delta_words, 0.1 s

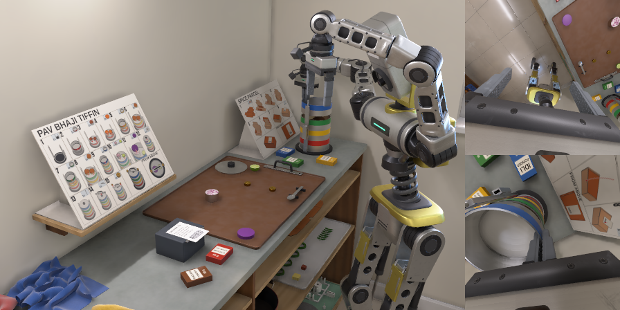R 343 709 2363, 0 100 0, -67 0 74, 3. L 248 421 1455, 0 100 0, -26 0 97, 110. Base. Camera 928, 0 38 92, 100 0 0

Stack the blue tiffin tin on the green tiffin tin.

R down 10 tipaway 0 close 3 L right 0 B500500500
